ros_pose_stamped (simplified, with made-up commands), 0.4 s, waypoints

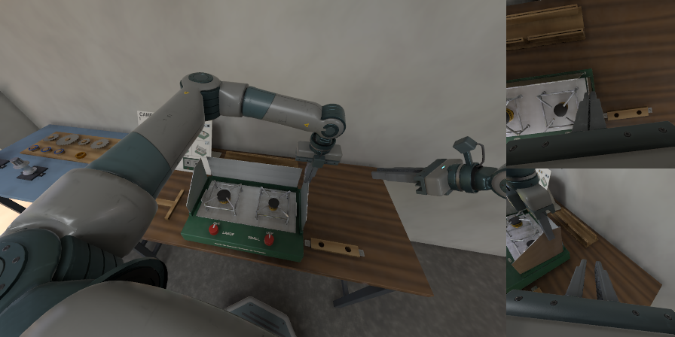R 641 -201 292, 44 63 -64, 81 -58 0, 20. L 599 7 215, 10 2 -100, 22 -97 0, 1. Base. Head 23 46. Camera 131 29 709, 64 27 -72, 39 -92 0
right_pose: {position: {x: 0.6412, y: -0.2011, z: 0.2915}, orientation: {x: -0.805, y: -0.415, z: -0.376, w: 0.195}}
right_gripper: {position: 0.0196}
left_pose: {position: {x: 0.5994, y: 0.0073, z: 0.2148}, orientation: {x: -0.992, y: -0.112, z: -0.049, w: 0.005}}
left_gripper: {position: 0.0010}
base: {forward: 0.0000, left: 0.0000, turn_left: 0.000}
head: {pan: 0.401, tilt: 0.799}

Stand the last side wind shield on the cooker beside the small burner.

right_pose: {position: {x: 0.6414, y: -0.2008, z: 0.2914}, orientation: {x: -0.804, y: -0.413, z: -0.380, w: 0.194}}
left_pose: {position: {x: 0.5957, y: 0.0057, z: 0.2108}, orientation: {x: -0.991, y: -0.112, z: -0.073, w: 0.006}}
left_gripper: {position: 0.0000}
base: {forward: 0.0003, left: 0.0001, turn_left: 0.000}
head: {pan: 0.400, tilt: 0.799}
